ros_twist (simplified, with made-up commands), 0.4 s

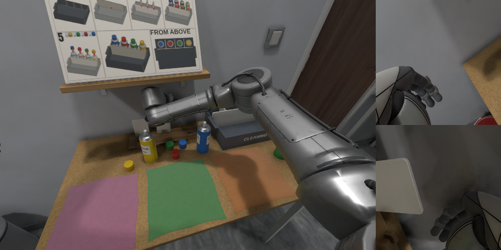R 767 -158 119, 0 -72 -70, 100 1 0, 28, tips 15 28 134, 25 72 135, 6 73 135, -11 73 131. L 488 398 248, -3 14 -99, -99 -15 1, 69, tips 12 -8 134, 25 -93 135, 6 -93 135, -11 -94 131. Base. Head -15 38. Camera 139 -20 543, 76 -21 -62, -26 -97 0

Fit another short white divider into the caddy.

right_twist: {linear: {x: -0.001, y: 0.049, z: -0.003}, angular: {x: 0.03, y: 0.00, z: 0.00}}
right_gripper: {position: 0.028}
right_thumb: {thumb_x: 0.000, thumb_y: 0.000, thumb_z: 0.000}
right_index: {index_x: 0.000, index_y: 0.000, index_z: 0.000}
right_middle: {middle_x: 0.000, middle_y: 0.000, middle_z: 0.000}
right_ring: {ring_x: 0.000, ring_y: 0.000, ring_z: 0.000}
left_twist: {linear: {x: 0.000, y: 0.000, z: 0.000}, angular: {x: 0.00, y: 0.00, z: 0.00}}
left_gripper: {position: 0.069}
left_thumb: {thumb_x: 0.000, thumb_y: 0.000, thumb_z: 0.000}
left_index: {index_x: 0.000, index_y: 0.000, index_z: 0.000}
left_middle: {middle_x: 0.000, middle_y: 0.000, middle_z: 0.000}
left_ring: {ring_x: 0.000, ring_y: 0.000, ring_z: 0.000}
cmd_vel: {linear: {x: 0.000, y: 0.000}, angular: {z: 0.000}}
head: {pan: 0.00, tilt: 0.00}
